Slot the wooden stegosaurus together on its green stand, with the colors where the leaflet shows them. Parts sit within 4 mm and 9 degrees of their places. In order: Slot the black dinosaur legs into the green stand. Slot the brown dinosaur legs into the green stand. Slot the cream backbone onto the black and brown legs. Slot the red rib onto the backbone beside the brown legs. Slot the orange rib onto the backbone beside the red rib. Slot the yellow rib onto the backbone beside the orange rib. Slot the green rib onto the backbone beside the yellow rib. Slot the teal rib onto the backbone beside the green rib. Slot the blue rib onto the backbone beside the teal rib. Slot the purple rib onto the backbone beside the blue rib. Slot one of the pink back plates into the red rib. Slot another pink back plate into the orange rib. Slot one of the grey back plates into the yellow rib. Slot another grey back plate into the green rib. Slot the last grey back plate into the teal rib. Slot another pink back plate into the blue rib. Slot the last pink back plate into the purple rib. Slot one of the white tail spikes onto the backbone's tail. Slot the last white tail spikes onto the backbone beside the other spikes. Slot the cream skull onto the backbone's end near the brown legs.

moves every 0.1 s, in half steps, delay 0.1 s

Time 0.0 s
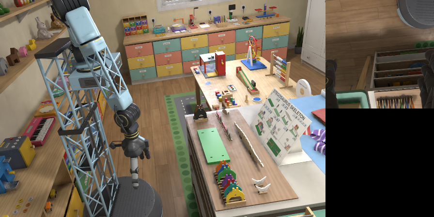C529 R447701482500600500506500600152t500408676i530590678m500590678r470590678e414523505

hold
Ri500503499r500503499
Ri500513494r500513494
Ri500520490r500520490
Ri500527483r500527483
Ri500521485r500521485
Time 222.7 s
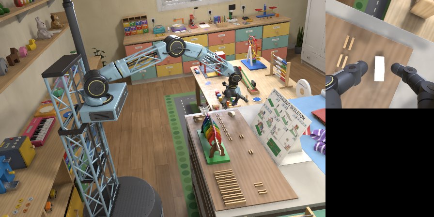C529 R592747678494596526591495541042t500466676i530623659m500531678r470624657e502616639

R501512498
hold
hold
hold
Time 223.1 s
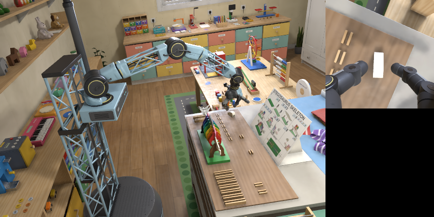C529 R592749677494596526591495541042t500466676i530623659m500531678r470624657e502617639

R504514493
R509528485500502500500
R507544488
R503546495
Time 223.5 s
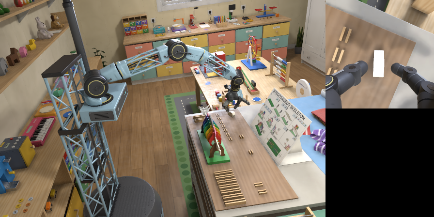C529 R594753675494596526591495540042t500466676i530623659m500531678r470624657e503622638

R500538500
R500526500
R502510500
hold
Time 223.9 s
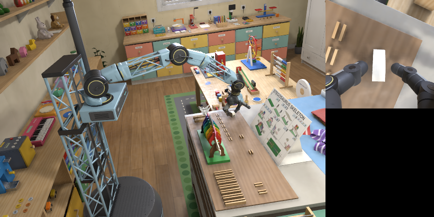C529 R593759675494596526591495540042t500466676i530623659m500531678r470624657e504626638

R500500500
Rt500503500i500502498m500496500
Rt500505500m500495500
Rm500495500
Rt500505500m500495500
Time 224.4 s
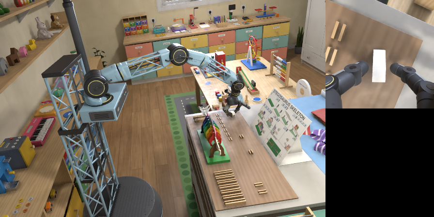C529 R593759675494596526591495540035t500469676i530622660m500528678r470624657e504626638

Rt500505500m500495500
Rt500505500m500495500
Rt500505500m500495500
Rt500505500m500495500
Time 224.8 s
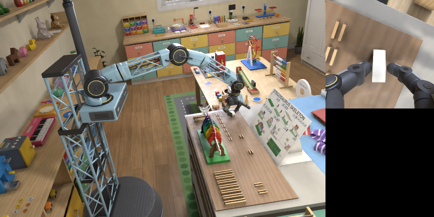C529 R593759675494596526591495540024t500474676i530622660m500522678r470624657e504626638

Rt500505500m500495500
Rt500504499m500492498
Rt500515494i500499500m500475489r500494505
Rt500526488i500496503m500461478r500493506
